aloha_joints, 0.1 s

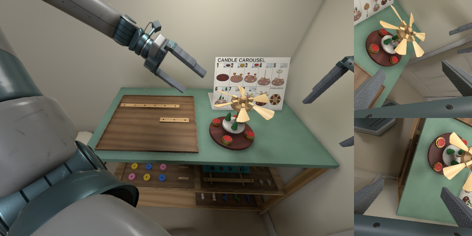R joints 102 27 -73 102 -79 100 120, 581 -72 307, 12 13 -98, 67 72 17, 128. L joints -2 136 -17 123 24 38 137, 495 310 316, 38 -73 -57, -14 -66 74, 128. Torso joints 656. Base. Head 40 43. Camera 118 55 566, 56 47 -68, 64 -77 0
[-0.043, 2.375, -0.293, 2.153, 0.422, 0.663, 2.397, 1.00, 1.785, 0.479, -1.279, 1.774, -1.384, 1.752, 2.093, 1.00, 0.656, 0.000, 0.000, 0.000, 0.698, 0.749]

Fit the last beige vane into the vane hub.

done
